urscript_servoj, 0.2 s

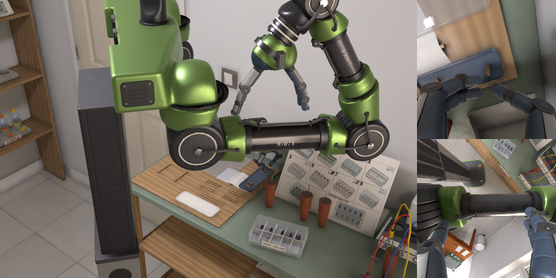R joints 4 80 131 3 109 -2, 245 -236 1645, 0 0 -100, 100 0 0, 126, tips 0 -75 146, 12 74 147, -12 74 147. L joints 37 19 57 22 -41 145, 536 533 901, 0 0 -100, 97 25 0, 12, tips 0 15 130, 12 -14 131, -12 -14 131. Torso joints 842. Base. Camera -67 -1083 2128, 17 83 -54, 98 -21 0
servoj([0.0685, 1.3967, 2.2891, 0.0466, 1.9007, -0.0375]) # right
rq_move(0) # right
set_thumb([0.000, -0.075, 0.146]) # right
set_index([0.012, 0.074, 0.147]) # right
set_middle([-0.012, 0.074, 0.147]) # right
servoj([0.6509, 0.3390, 0.9954, 0.3894, -0.7153, 2.5263]) # left
rq_move(230) # left
set_thumb([0.000, 0.015, 0.130]) # left
set_index([0.012, -0.014, 0.131]) # left
set_middle([-0.012, -0.014, 0.131]) # left
set_torso([0.842])
set_base([0.000, 0.000, 0.0000])

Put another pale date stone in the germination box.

servoj([0.0671, 1.3965, 2.2887, 0.0457, 1.9011, -0.0365]) # right
servoj([0.6711, 0.4052, 0.8083, 0.4956, -0.6190, 2.3858]) # left
rq_move(223) # left
set_thumb([0.000, 0.017, 0.130]) # left
set_index([0.012, -0.016, 0.131]) # left
set_middle([-0.012, -0.016, 0.131]) # left
set_base([0.000, 0.000, 0.0003])
